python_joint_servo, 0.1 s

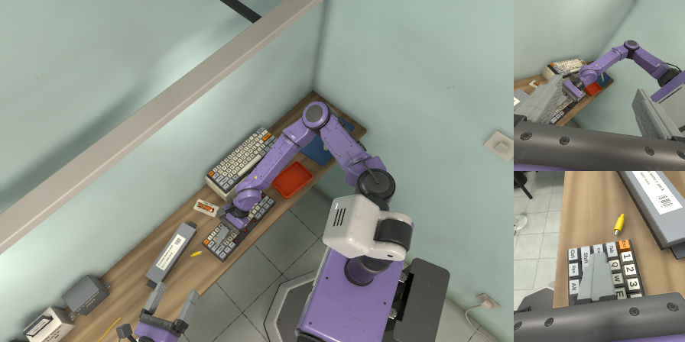R joints 84 45 61 108 92 14 -29, 467 -30 47, 22 72 -65, 96 -28 2, 0. L joints 142 88 41 116 152 70 -78, 427 207 386, 7 -99 -14, -91 -13 40, 94. Torso joints 825. Base. Camera 157 264 1376, 20 -40 -89, -91 -41 -3
right.servo_j([1.473, 0.791, 1.062, 1.879, 1.604, 0.238, -0.500])
right.gripper.move(0.000)
left.servo_j([2.477, 1.543, 0.721, 2.017, 2.660, 1.227, -1.354])
left.gripper.move(0.094)
torso.move(0.825)
base.move(0.000, 0.000, 0.000)

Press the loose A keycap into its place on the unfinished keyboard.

right.servo_j([1.548, 0.798, 1.041, 1.919, 1.565, 0.300, -0.421])
left.servo_j([2.477, 1.535, 0.721, 2.011, 2.667, 1.228, -1.355])
torso.move(0.824)
